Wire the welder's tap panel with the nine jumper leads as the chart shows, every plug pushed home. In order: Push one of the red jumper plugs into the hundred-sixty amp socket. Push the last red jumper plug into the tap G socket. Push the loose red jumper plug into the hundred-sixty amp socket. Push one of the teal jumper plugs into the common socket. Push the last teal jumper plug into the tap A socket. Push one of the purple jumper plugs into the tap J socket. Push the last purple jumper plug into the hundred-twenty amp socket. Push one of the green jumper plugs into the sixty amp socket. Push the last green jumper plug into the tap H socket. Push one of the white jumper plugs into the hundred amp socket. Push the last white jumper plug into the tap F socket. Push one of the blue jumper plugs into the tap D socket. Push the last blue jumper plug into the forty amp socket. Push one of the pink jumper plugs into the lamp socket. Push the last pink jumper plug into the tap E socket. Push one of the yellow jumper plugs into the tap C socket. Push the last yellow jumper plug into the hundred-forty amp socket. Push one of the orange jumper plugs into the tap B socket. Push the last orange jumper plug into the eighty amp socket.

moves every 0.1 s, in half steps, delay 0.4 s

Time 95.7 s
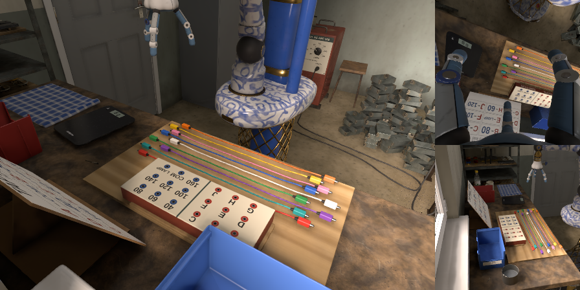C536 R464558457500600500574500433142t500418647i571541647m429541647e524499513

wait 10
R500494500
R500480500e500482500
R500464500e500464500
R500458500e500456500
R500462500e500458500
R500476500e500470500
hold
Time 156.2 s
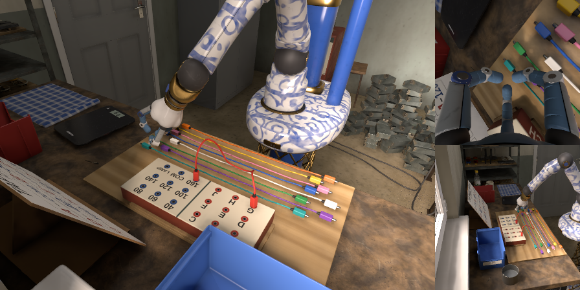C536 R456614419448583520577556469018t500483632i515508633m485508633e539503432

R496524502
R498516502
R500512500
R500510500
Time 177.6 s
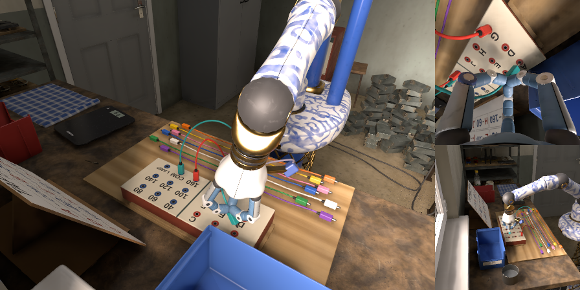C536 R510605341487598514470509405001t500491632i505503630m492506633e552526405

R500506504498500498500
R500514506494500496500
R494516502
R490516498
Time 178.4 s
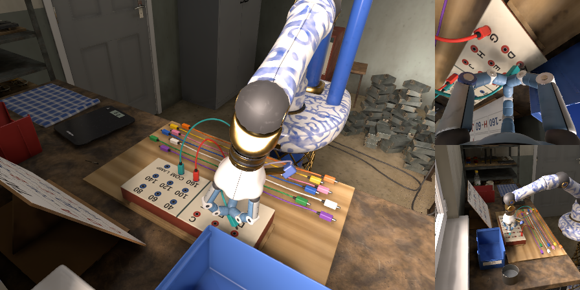C536 R509608341488599511470507405001t500491632i505503630m492506633e551525405

R510496492494500494500
R512496490492500492500
R514498488492500492500
R514500488492500492500
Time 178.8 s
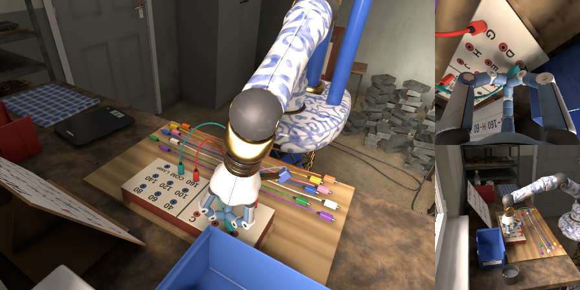C536 R508609341490599510471506405001t500491632i505503630m492506633e549526405

R514502490492500492500
R512504492494500492500
R508508494496500494500
R504512496
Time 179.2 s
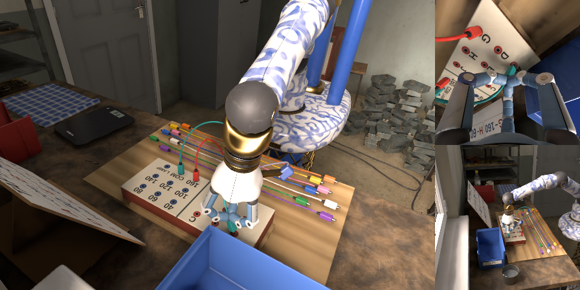C536 R511608338495600504471503404001t500491632i505503630m492506633e548524407

R502516498
R502520498
R500524500
R500526500
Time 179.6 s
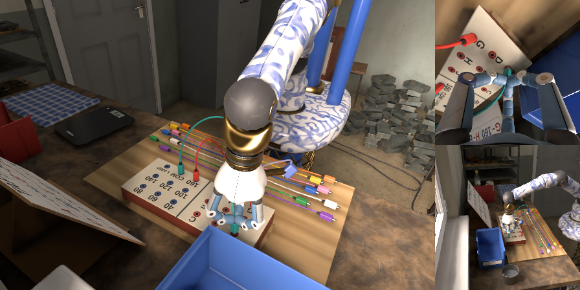C536 R513608337500600500471500404001t500491632i505503630m492506632e548523407

R500520500
hold
R500520500
hold
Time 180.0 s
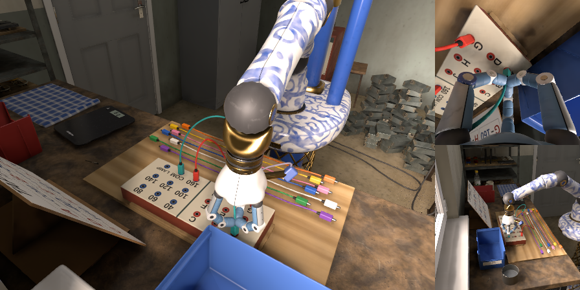C536 R513610337500600500471500404002t500491631i505503630m491506632e548524407

R500520500
hold
R500518500t500507497
R500508500t500504498i497498498m507495495
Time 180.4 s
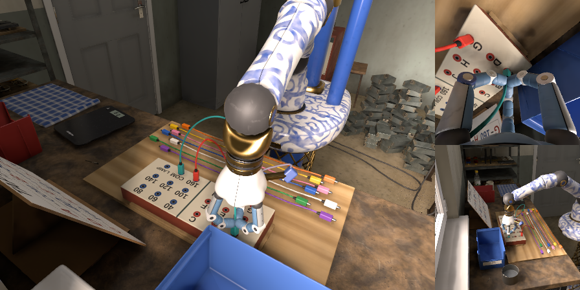C536 R513610337499600500471500404002t500491631i505503630m491506632e548524407

R500498500t500498500i504502501m500499499
R500496500t500493501i508504502m495501500
Rt500492502i509505503m494502501
R498492502m494502501
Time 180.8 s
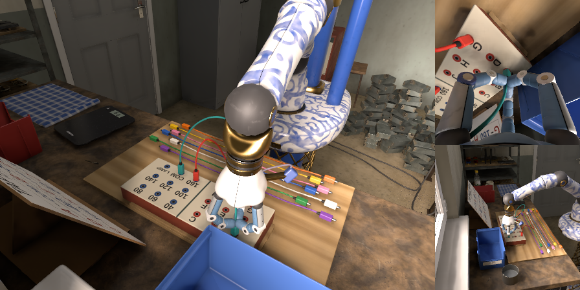C536 R513610337500600500471500404002t500491631i505503630m491506632e548524407

R498486500t500498501
R502470498m499501500
R508456494
R524442478
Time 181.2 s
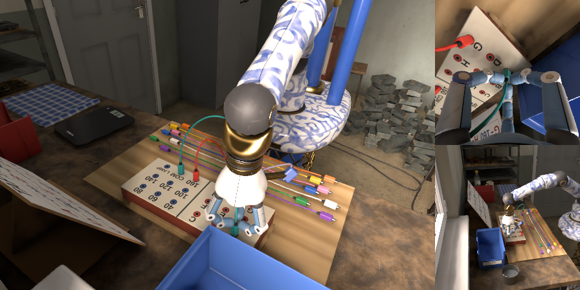C536 R513609337500600500471500404016t500483633i513508632m487508632e548524407

R538430458498500500500
R542412456494500504500
R536398464490500506500
R522402482486500508500
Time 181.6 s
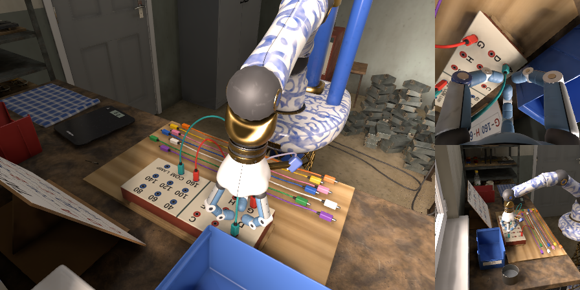C536 R517598333500600500471500404018t500483633i514508633m486509632e548523408

R506420494488500508500
R500444500492500506500
R500466500494500502500
R500484500
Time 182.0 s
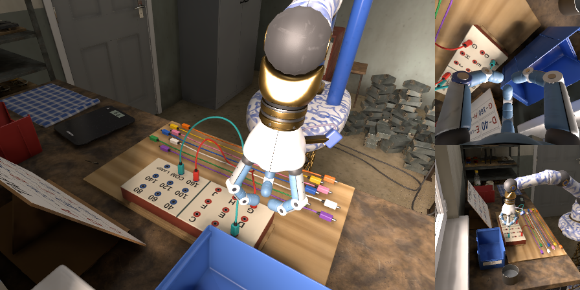C536 R523579327495600493471492405018t500483633i514508633m486509632e552521408

hold
hold
hold
hold
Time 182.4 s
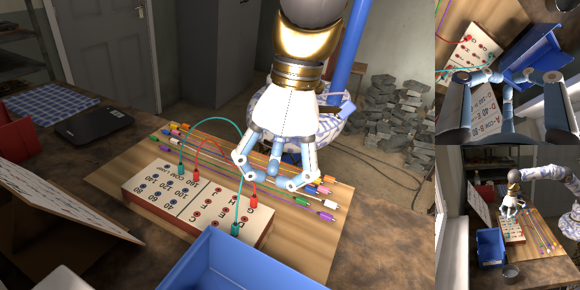C536 R523571326493599488471487405018t500483633i514508633m486509632e553517411

R488500518500508500500t500505500i496498500m504497500
R474500540502520498500t500505497i494496496m506496496
R460498562504532494500t500502500i498499500m501499500
R448498578506540492500t500502498i497498498m503498498e498464536
R440498592508548492500t500507496i491495494m508495495
R436498600508552492500t500501500i499499500m501499500
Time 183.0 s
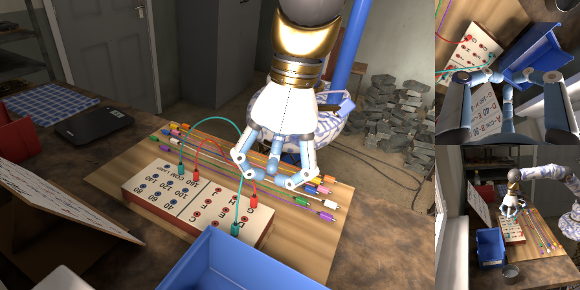C536 R520571331493599489464487407011t500487633i512507632m488507632e553514414

R436504606508554490500t500504498i494497497m506497497
R448514604508550492500t500497503i503503504m497502504
R496544584506532494500i503502503m497502503
R546572564504512498500
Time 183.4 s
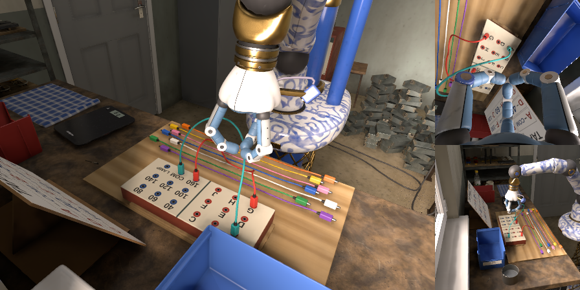C536 R509571347496600495438493422001t500491630i507504629m492504629e551506423

R570584552
R572588546
R558598538
R542606528
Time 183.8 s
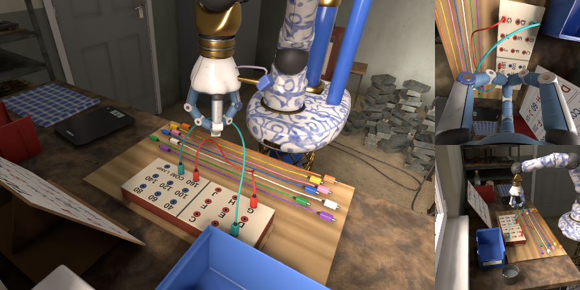C536 R504578367500600499418500443006t500489632i509505632m490505632e553499433

R522596516
R508576506
R504550502
R502524502
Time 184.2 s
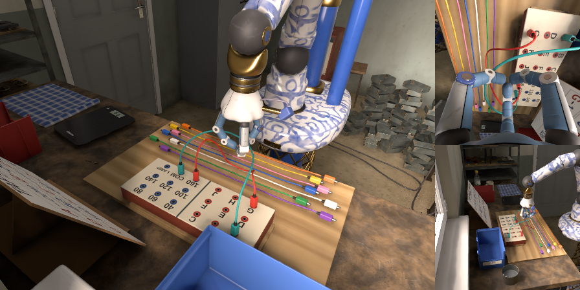C536 R518599377500600500418500443008t500488633i510506633m490506632e557497435

R500494500
R500468500
R500438500e514482530
R500416500
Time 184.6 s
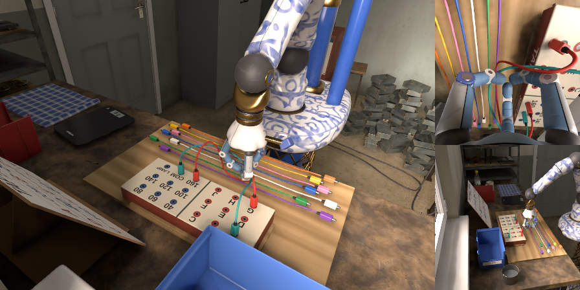C536 R520613378500600501418500443008t500488633i510506633m489506632e557500430

R500408500
R500408500
R498422500
R500440500
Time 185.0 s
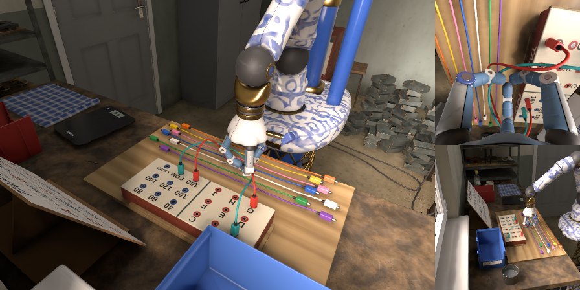C536 R520604378500600500418500443008t500488633i510506633m489506632e559496436

R500466500
hold
hold
hold
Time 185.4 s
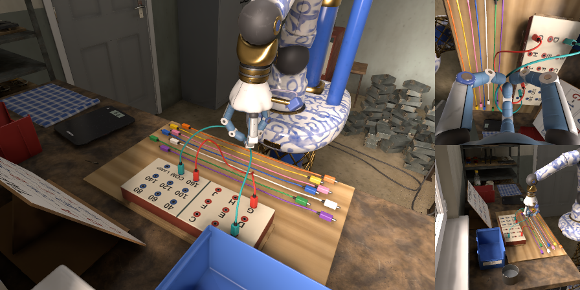C536 R520586378500600500418499443008t500488633i510506633m489506632e559493444

hold
hold
hold
R502500498
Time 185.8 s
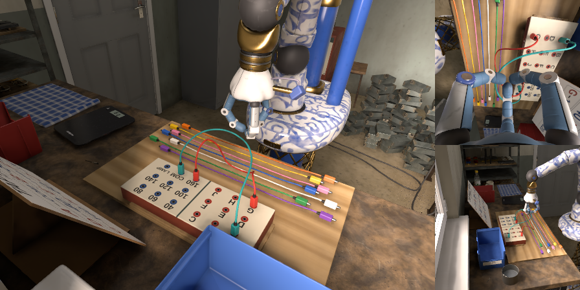C536 R520583378500600500418500443008t500488633i510506633m489506632e559493444

hold
hold
hold
R510494496494494496500t500499500i501501500m499501500
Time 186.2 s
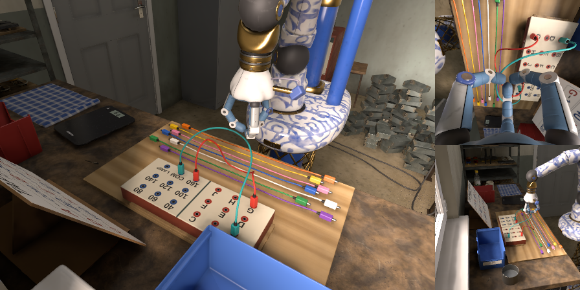C536 R520583378500600500418500443008t500488633i510506633m489506632e559493444

R524490490490486494500t500495500i504503500m496502500
R540486484484476490500
R552488478480468488500i503502500m497502500
R560492474474460486500
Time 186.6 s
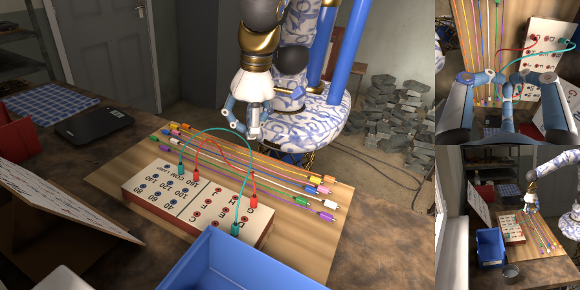C536 R520583378500600500418500442008t500488633i510506633m489506632e559492445

R566498472472458482500
R568508470472458482500
R568524468472456482500
R566544468472456482500
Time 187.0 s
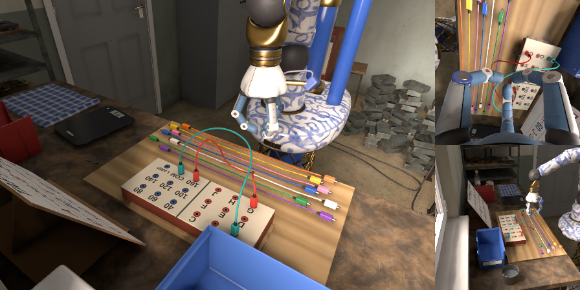C536 R530581373509599488432497427017t500483633i514508633m486508632e559490450

R566560470472456482500
R562578470472460484500
R556588472474464486500
R542588480480472488500
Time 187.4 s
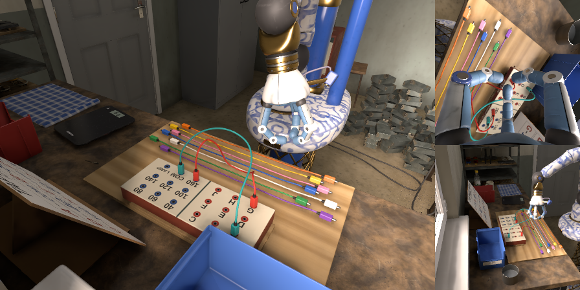C536 R546584366528592474458488410017t500483632i514508633m486508633e558491449

R526578488488482492500e482534440
R514562496494490496500
R506544498496496498500
R500526500
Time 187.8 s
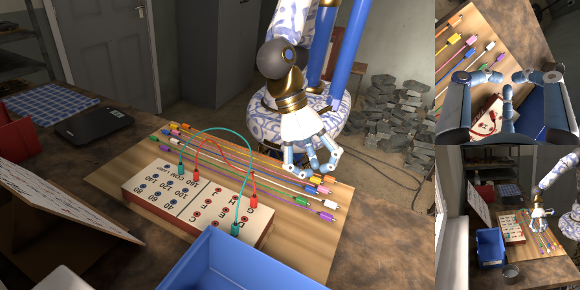C536 R560601360547583469483474405017t500483632i514508633m486508633e553497436

R498512502
hold
hold
hold
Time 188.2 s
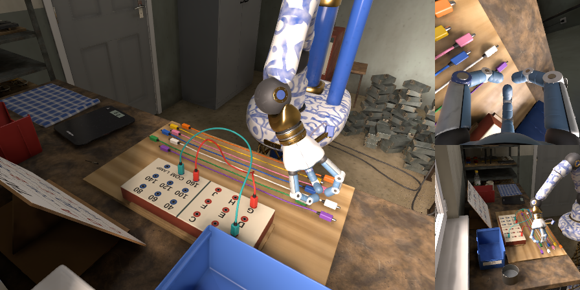C536 R562613359551580469489470405017t500483632i514508633m486508633e551502428

R508522498
R516544498
R514544496500502500500
R508536496
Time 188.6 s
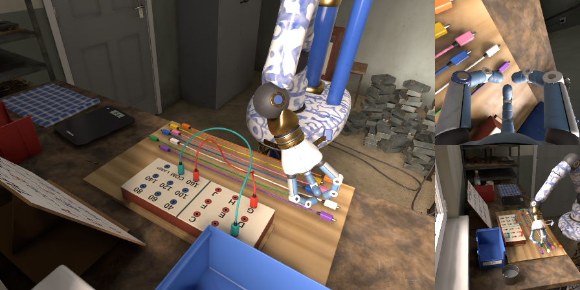C536 R562614359551580468489470405017t500483632i514508633m486508633e551502428

R504526498
R500518500
R500512502
R500508502
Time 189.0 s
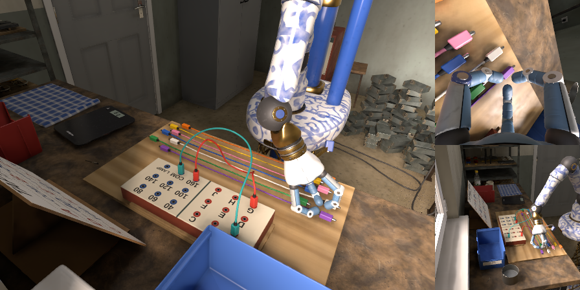C536 R565623358551580468488470405017t500483632i514508633m486508633e550506423

hold
R500506500m500499500
hold
Rt500498502m500498500
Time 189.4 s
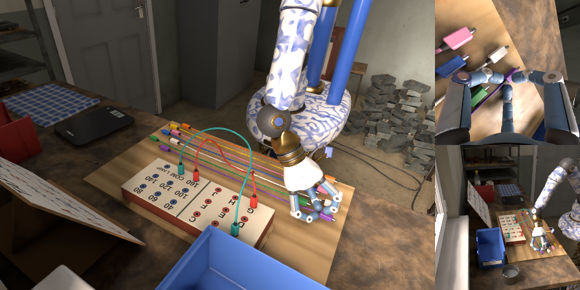C536 R565625358551580468488470405017t500485632i514508633m486509632e549507421

Rt500501501i498498500m502497500
Rt500504501i496497500m504496500
hold
Rt500504501i495497500m504497500
Rt500505500i499500500m500499500
Rt500505500
Rt500500499i498500499m501499499
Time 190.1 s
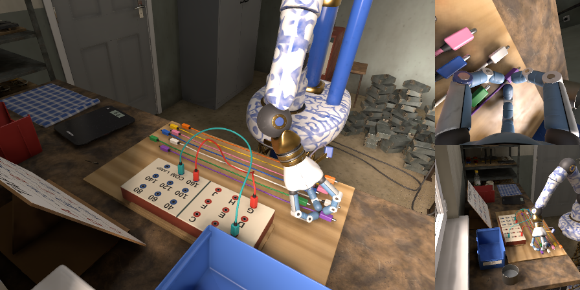C536 R565625359551580468488470405012t500486632i512507633m488508633e549507421

Rt500502498i494497497m505496497
Rt500502497i494497496
Rm505497497
Ri495498498
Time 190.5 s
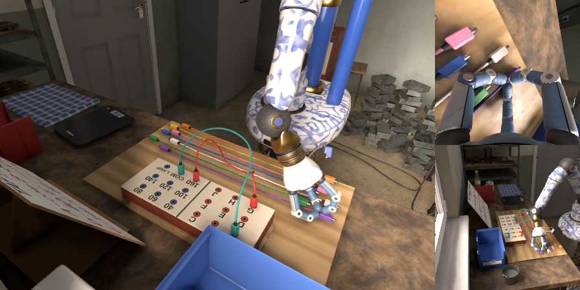C536 R565625359551580468488470405009t500490633i513507633m489507633e549507421

Rt500503498
Ri498499500
hold
R502496498
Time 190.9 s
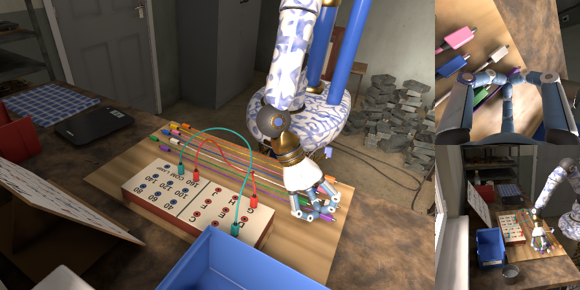C536 R565625358551580468488470406007t500490632i510505631m490506632e549507421

R502484498
R500464500t500503498m504496497
R494444502502500502500t500504498i496498498m505496496
R480428506506504506500i495498498m506496496
R466414508510506510500t500505497i495497497m507495495
R456402510512508514500t500505497i495498497m507495495
R448398510514508516500t500506496i496497497m508494494
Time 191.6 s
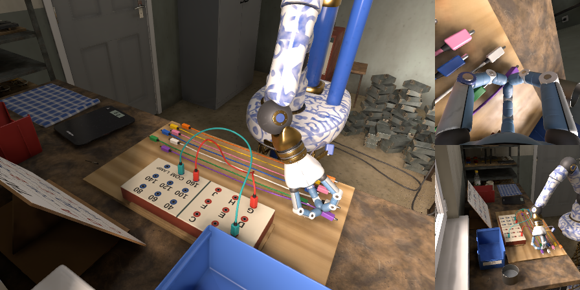C536 R565620358551580468488470405005t500490632i509505631m491506632e551503426

R438402514516510516500t500507496i495497497
R426412516516510518500i494497496m509493493
R414430518518510520500e508492516
R402448522518512520500e502500500
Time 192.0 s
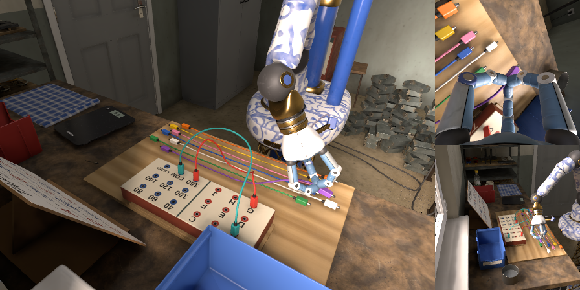C536 R555598360540587472485476404002t500491632i506503629m492506632e556495439

R394468522518512520500
R388484524518510520500
R386496524518510520500
R390508524518510522500
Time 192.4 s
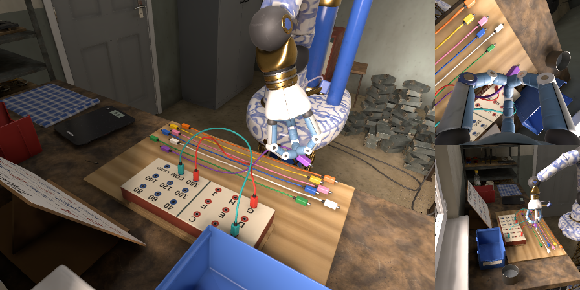C536 R539583364528594479481484403001t500491632i506503630m492507632e557493444

R406542520522508526500
R432574514526506528500
R464586504526504526500
R488580500522502522500
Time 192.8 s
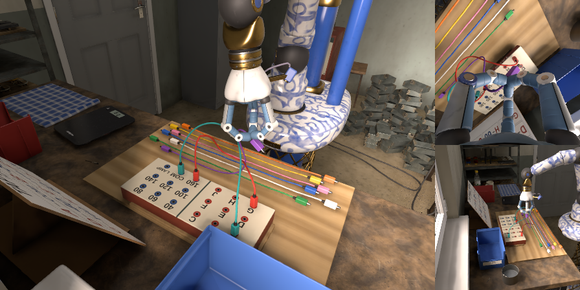C536 R515581369512599490474493404001t500491632i506504630m492507632e553496438

R498564500516500516500
R502546500510500512500
R500526500i495497497m508493494
R500512500502500502500t500505497i497498498m507494495
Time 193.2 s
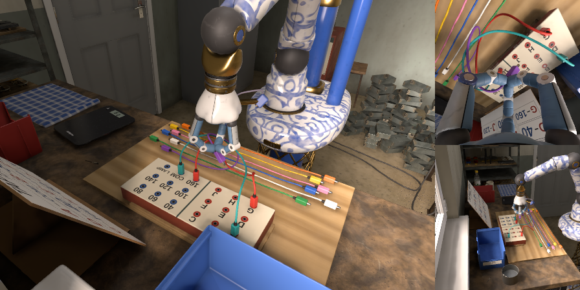C536 R502596372494600507471505405001t500491632i506504630m492507632e553503425

hold
hold
hold
hold
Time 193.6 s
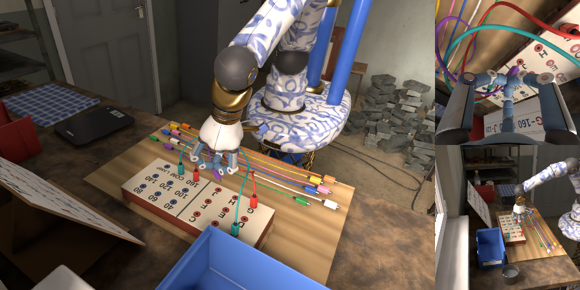C536 R502604372487598514470509405001t500491632i505503630m492507633e555507421

hold
R500510500494498498500
R500518500490498494500e496498504
R496518500492500494500
R492516498
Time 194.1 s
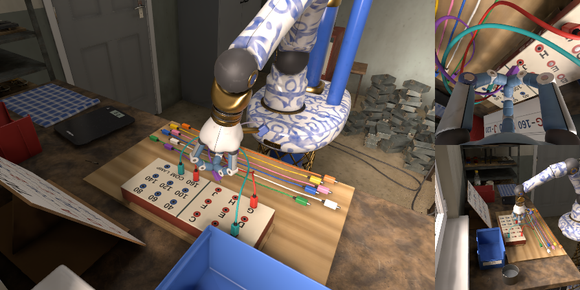C536 R502605372487598514470510405001t500491632i506503630m492506633e555507421

R490512498
R494508498
R500502496498500498500
R506498494496500496500
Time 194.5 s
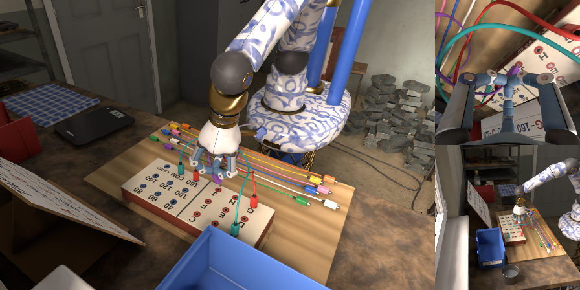C536 R501608372490599509471506404001t500491632i506503630m492506633e553507421

R510496492494500494500t500506496i495497497m508494494
R512496490494500494500t500507496i494497496m509493493
R514498488494500494500t500508495i494496495m510492492
R516500488492500492500i494496495
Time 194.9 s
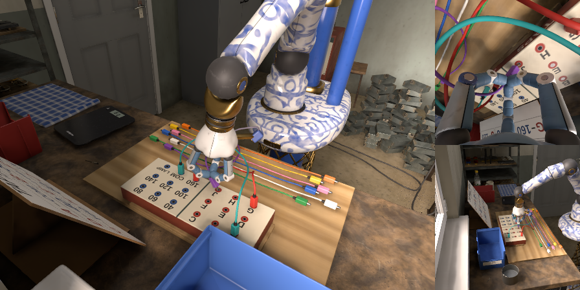C536 R501609371492599508471505404001t500491632i506503630m492506633e552508421

R514502490494500492500
R512504492494500494500
R508508494496500496500
R504512498
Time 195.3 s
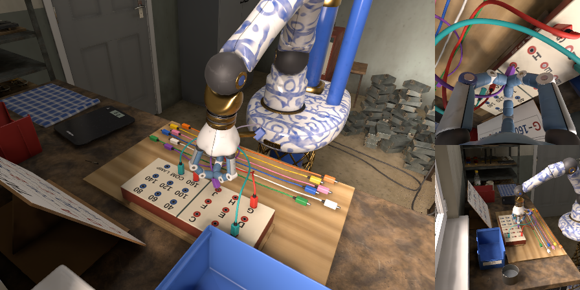C536 R503608369496600503471502404001t500491632i505503630m492506633e551506422

R502516498
R502520498
R502522500
R500522500
